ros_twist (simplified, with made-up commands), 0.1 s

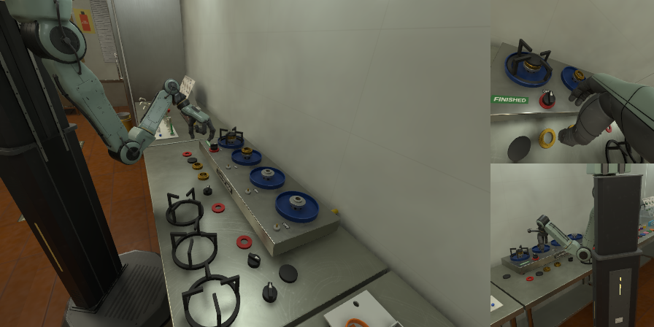R 370 368 175, 0 0 -100, 100 -3 0, 70, tips 19 12 149, 31 101 150, 8 101 150, -13 48 79. Base. Camera 689 -643 603, -8 87 -48, 99 11 4

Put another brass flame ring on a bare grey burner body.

twist: {linear: {x: -0.034, y: -0.032, z: -0.096}, angular: {x: 0.00, y: 0.01, z: -0.35}}
gripper: {position: 0.070}
thumb: {thumb_x: 0.000, thumb_y: 0.000, thumb_z: 0.000}
index: {index_x: 0.000, index_y: 0.000, index_z: 0.000}
middle: {middle_x: 0.000, middle_y: 0.000, middle_z: 0.000}
ring: {ring_x: 0.000, ring_y: 0.000, ring_z: 0.000}
cmd_vel: {linear: {x: 0.000, y: 0.000}, angular: {z: 0.00}}
